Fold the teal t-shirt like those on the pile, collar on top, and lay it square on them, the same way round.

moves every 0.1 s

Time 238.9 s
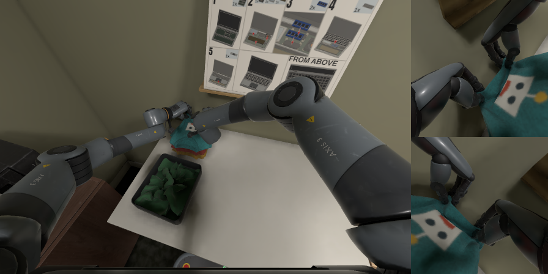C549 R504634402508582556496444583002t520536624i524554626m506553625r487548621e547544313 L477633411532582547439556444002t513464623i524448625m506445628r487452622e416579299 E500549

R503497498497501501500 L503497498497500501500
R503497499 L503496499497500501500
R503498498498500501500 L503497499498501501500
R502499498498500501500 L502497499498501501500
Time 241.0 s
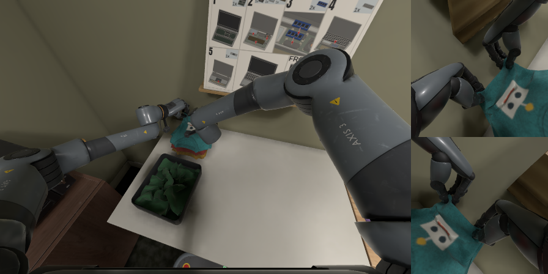C549 R502624392507584554496446584002t520536624i524554626m506553625r487548621e550532312 L476622401531584545439554442002t513464624i524448625m506445628r487452622e402574293 E500549

R496491489500499500500 L495491488
R496491489 L495491487499500500500
R495491488 L495491487
R495492487499499500500 L495491487499499500500
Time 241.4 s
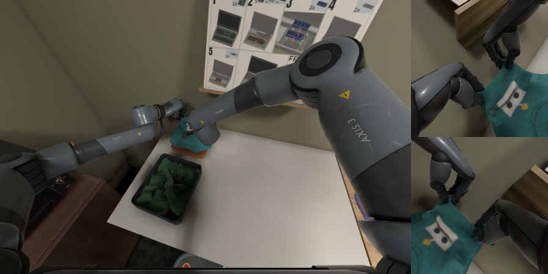C549 R500620387507584554496446584002t520536624i524554626m506553625r487548621e551528311 L473618396531584545439553442002t513464624i524448625m506445628r487452622e396572289 E500549

R495492487 L495491487498499500500
R495491487499499500500 L495490486
R495491486498499500500 L494490486499500501500
R495490486498500501500 L494491486498500501500
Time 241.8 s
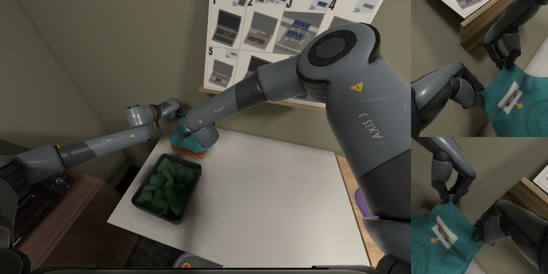C549 R498617381506585553494448585002t520536624i524554626m506553625r487548621e551523310 L471614390529585544439552440002t513464624i524448625m506445628r487452622e391569284 E500549

R495490487498500501500 L495490486498499501500
R495490487498499501500 L495489486498499501500
R495489487498499500500 L495489486497500500500
R496489487497499500500 L494488486497499500500
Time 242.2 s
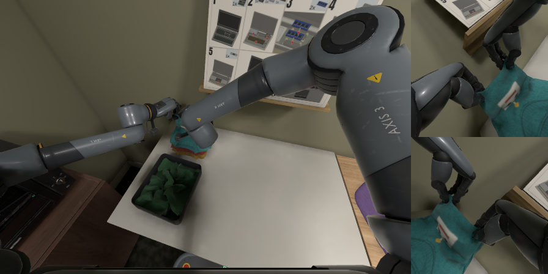C549 R495612375504586550495450586002t520536624i524554626m506553625r487548621e552518309 L468610384528587541439549438002t513464624i524448625m506445628r487452622e386563281 E500549

R495488487497499501500 L494488486497499501500
R495487487496499501500 L495487486496499501500
R496487487496499501500 L495487487496499501500
R496487487495499502500 L495487487496499502500
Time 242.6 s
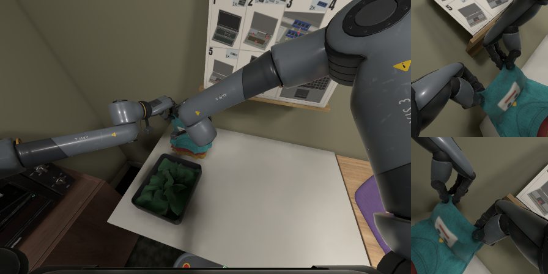C549 R493607369502589546494455589002t520536624i524554626m506553625r487548621e555513307 L466605378527589537440545434002t513465624i524448625m506445628r487452622e382555278 E500549

R496486488495499502500 L496486487495500502500
R497486488495499501500 L497485488495500502500
R498486490495500501500 L497485489495500502500e500465498
R497485490495500502500 L497485490494500502500e502464498
